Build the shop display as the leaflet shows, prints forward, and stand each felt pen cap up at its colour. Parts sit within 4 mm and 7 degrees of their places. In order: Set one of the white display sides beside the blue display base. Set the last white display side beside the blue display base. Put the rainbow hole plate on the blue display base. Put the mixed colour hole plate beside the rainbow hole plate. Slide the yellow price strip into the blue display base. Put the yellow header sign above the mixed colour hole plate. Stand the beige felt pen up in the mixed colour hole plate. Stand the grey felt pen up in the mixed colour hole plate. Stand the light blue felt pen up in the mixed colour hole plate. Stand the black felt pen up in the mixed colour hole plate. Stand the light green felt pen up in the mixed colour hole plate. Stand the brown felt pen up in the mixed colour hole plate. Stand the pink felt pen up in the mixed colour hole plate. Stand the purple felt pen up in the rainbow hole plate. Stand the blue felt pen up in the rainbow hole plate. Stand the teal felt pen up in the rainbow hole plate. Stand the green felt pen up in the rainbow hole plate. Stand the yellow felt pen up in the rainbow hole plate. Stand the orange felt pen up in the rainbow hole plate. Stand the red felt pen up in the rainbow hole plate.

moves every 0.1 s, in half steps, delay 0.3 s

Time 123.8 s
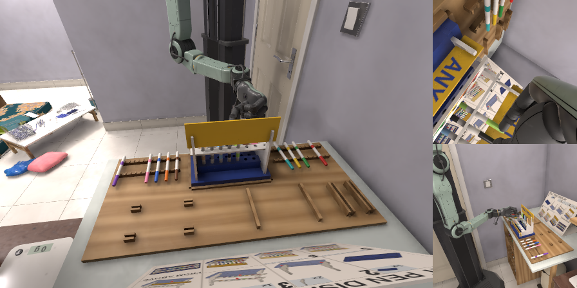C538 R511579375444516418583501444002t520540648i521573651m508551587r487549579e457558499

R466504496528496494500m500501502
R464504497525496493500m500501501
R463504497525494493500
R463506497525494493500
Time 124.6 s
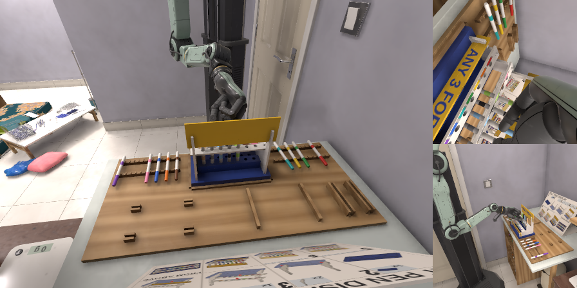C538 R495583374454552428588513454003t520540648i521573651m508552590r487549579e457557503

R445510497525486488500
R443510496525486486500
R441514492525484486500
R441520486526482484500
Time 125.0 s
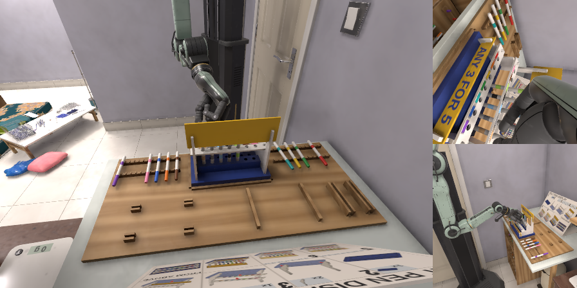C538 R485585374466569436593513465003t520540648i521573651m508552590r487549579e461558500

R441526480525480482500
R443530468525478482500
R448532460528480483500
R458532456527482486500
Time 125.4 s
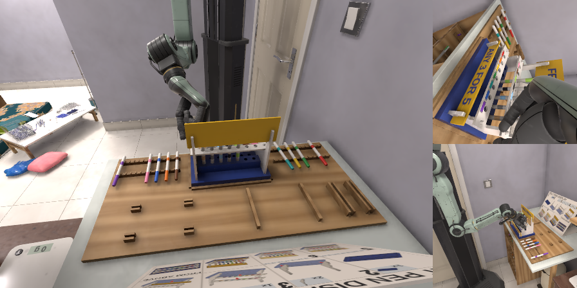C538 R473590372484582445598506481003t520540648i521573651m508552590r487549579e461558487

R466530455523482487500
R480528458522484490500
R492528462520486490500
R499530470516488492500
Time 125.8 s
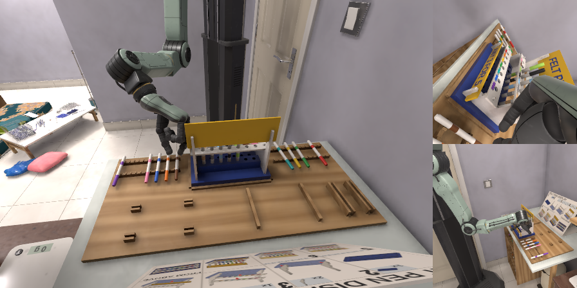C538 R464597363502592460600496497003t519540648i521573651m508552590r487549579e454553465

R510532481510492494500
R518530491506496498500
R512516498
R503502501500500500500
